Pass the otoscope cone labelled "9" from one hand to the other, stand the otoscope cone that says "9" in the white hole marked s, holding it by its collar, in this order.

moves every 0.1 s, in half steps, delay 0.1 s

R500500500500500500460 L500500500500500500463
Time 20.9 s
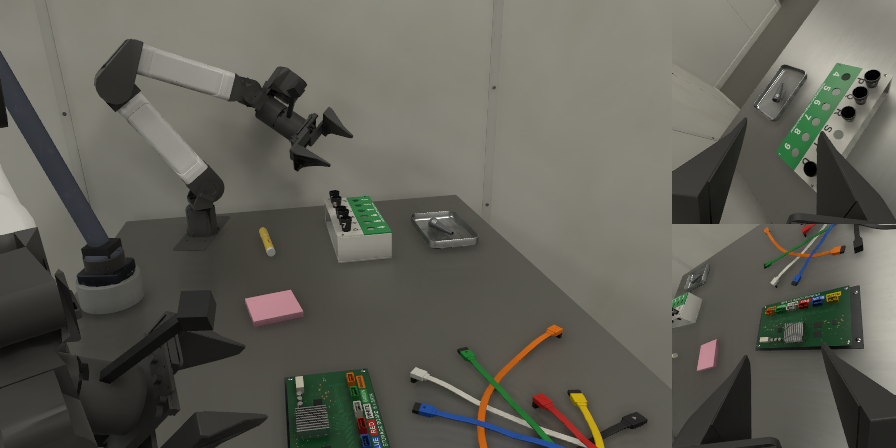C521 R479580352567556548536533413075 L503565518579551466439560448075

R500500506496496500460 L500500498502502498500
R500500518490492498460 L502498496504506496500
R501502530484486496478 L504496494510512492500
R501504540478482494500 L504494488516520486500
R503506548472478491500 L506490484522526480500
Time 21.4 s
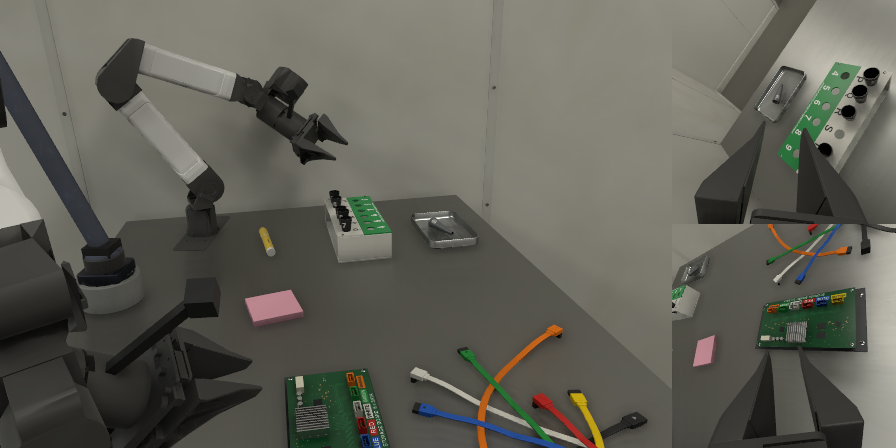C521 R479580356565558549542525413029 L503565517579550464438565455038

R503506558468474491500 L506488480527532477500
R503506564464470489500 L508488480529534477500
R503506566462468489500 L508488480529534477500
R503506564462468489500 L508488482527534477500
R503506564462468489500 L508488484527534475500
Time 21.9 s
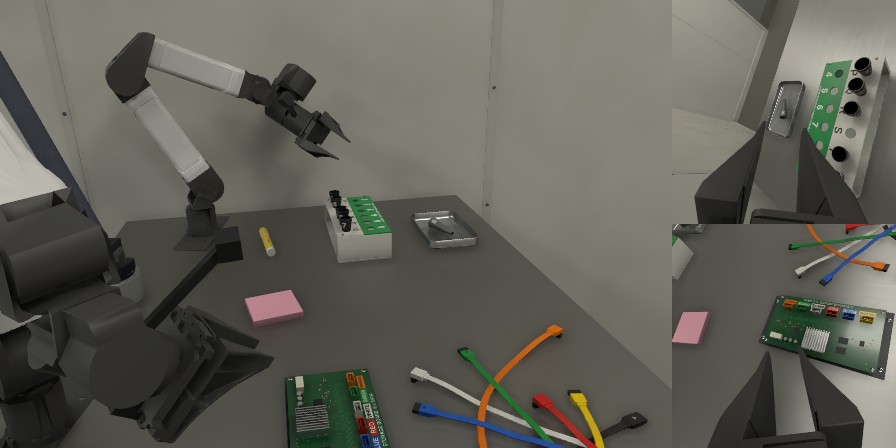C521 R480581370560565547561500421029 L504563513577545455443580483038

R503508564462470487500 L508490484527534475500
R503508564462470487500 L506490484527534475500
R505508566462470487500 L506492486527534475500
R505506566462468487500 L506492488527534475500
R503506566462468485500 L506494488527534475500
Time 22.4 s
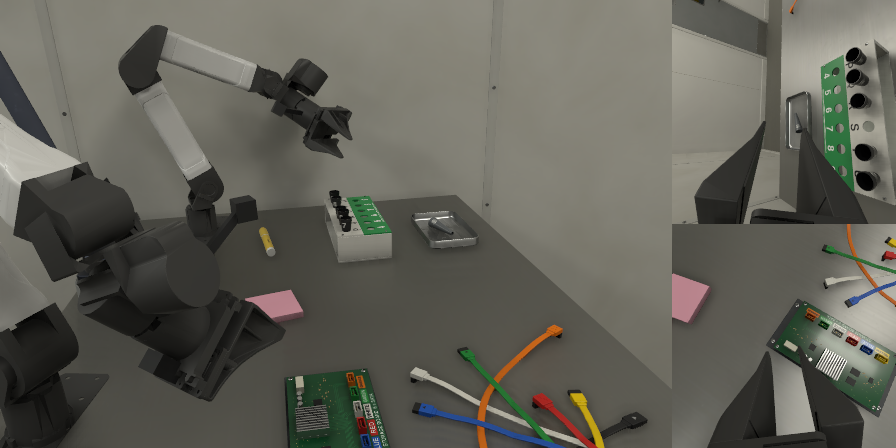C521 R482581384557571541576474440029 L505562510572541444458590513038

R501506564462468485500 L506494488527534475500
R501504564462468483500 L506496490525534475500
R503504564462468483500 L506496492525534475500
R503502564462466483500 L506498492525534475500
R505498564462466481500 L504496490525534475500
